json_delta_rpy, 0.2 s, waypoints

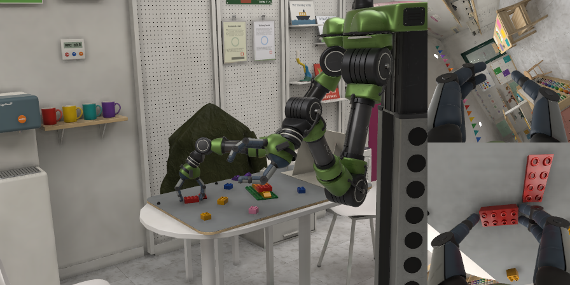R 688 -304 763, 0 0 -100, -98 -22 0, 68, tips 0 -43 146, 12 42 146, -12 42 146. L 491 550 1113, 91 28 -29, -39 38 -84, 43, tips 0 30 145, 12 -29 146, -12 -29 146. Base. Camera 512 1730 1422, 3 -98 -20, -100 -2 -4

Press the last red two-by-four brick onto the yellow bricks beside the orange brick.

{"right": {"position": {"x": -0.1, "y": 0.0, "z": -0.1}, "grip": 0.45, "thumb": {"thumb_x": 0.0, "thumb_y": 9.0, "thumb_z": 0.0}, "index": {"index_x": 0.0, "index_y": -5.0, "index_z": 0.0}, "middle": {"middle_x": 0.0, "middle_y": -5.0, "middle_z": 0.0}}, "left": {"position": {"x": 0.1, "y": -0.1, "z": 0.0}, "rotation": {"roll": 0.0, "pitch": 0.1, "yaw": 0.0}, "thumb": {"thumb_x": 0.0, "thumb_y": -0.2, "thumb_z": 0.2}, "index": {"index_x": 0.0, "index_y": -0.4, "index_z": 0.1}, "middle": {"middle_x": 0.0, "middle_y": -0.4, "middle_z": 0.1}}}
